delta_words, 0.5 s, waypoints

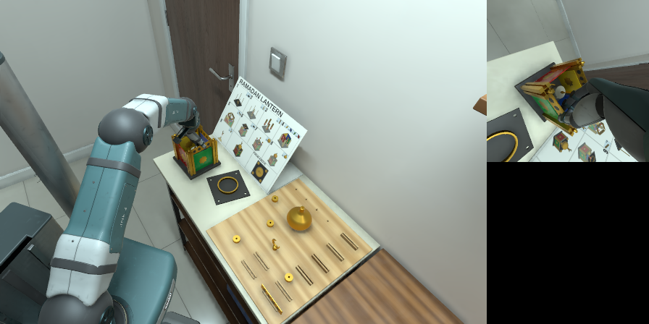R -136 798 827, 52 86 -2, -56 35 75, 0, tips 15 40 125, 23 54 125, 6 53 125. Base. Camera 943, 2 73 68, 100 -3 0

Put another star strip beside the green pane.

R right 1 down 7 tipaway 0t501506498i499497499m500498499 B500500499
